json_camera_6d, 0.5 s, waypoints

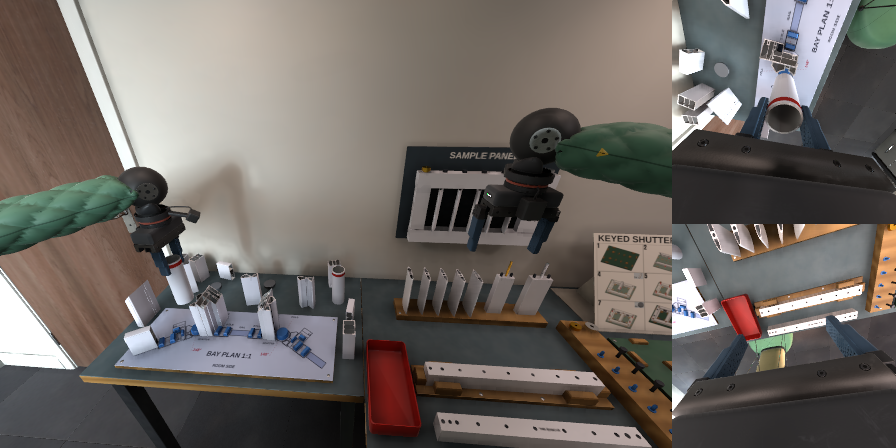R 338 43 496, 0 89 46, 100 3 -6, 110. L -423 105 632, 0 89 46, -6 46 -89, 43. Base. Camera 641, 0 -89 -46
{"right": {"position": [0.338, 0.043, 0.496], "rotation": [0.072, -0.456, 0.887, 0.997, 0.032, -0.064], "gripper": 0.110}, "left": {"position": [-0.423, 0.105, 0.632], "rotation": [0.998, 0.032, -0.056, -0.064, 0.457, -0.887], "gripper": 0.043}, "base": [0.000, 0.000, 0.000]}

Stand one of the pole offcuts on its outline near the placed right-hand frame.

{"right": {"position": [0.338, 0.044, 0.496], "rotation": [0.071, -0.457, 0.887, 0.997, 0.032, -0.064], "gripper": 0.110}, "left": {"position": [-0.418, 0.193, 0.678], "rotation": [0.997, 0.036, -0.063, -0.073, 0.457, -0.886], "gripper": 0.035}, "base": [-0.001, 0.000, 0.000]}
